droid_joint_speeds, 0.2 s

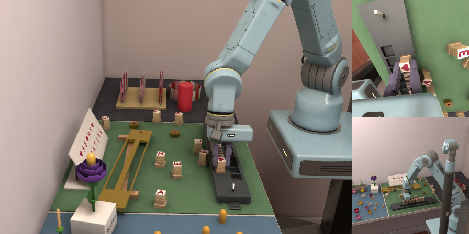R joints -46 34 -10 115 25 32 92, 417 324 46, 0 20 -98, 100 0 0, 18. Torso joints 465. Camera 559 1168 540, -4 -91 -41, -100 2 4

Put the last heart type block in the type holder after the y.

[0.03, 0.05, 0.04, 0.01, 0.06, -0.07, -0.03, 0.88, 0.000]
